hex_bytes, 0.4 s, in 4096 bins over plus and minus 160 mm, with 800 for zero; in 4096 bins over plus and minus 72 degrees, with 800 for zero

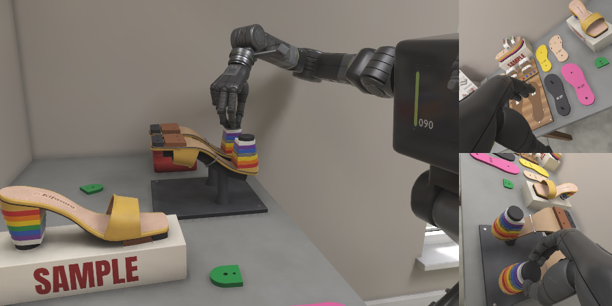R 13 177 927, 0 100 -2, -46 -1 -89, 28, tips 15 26 124, 24 69 125, 6 69 125, -10 41 58, -21 40 53. L 272 27 383, 0 100 0, 94 0 33, 96, tips 15 12 123, 21 -106 124, 4 -106 125, -13 -107 122, -28 -104 102. Base. Camera 343, 0 27 96, 100 -1 0

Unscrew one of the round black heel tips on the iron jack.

7FA80380180180F352DC58017B681E80982B8107FF82280D8008008008078037FA8048007FF800800800000800800800800800800800800800800800800800800800800800800
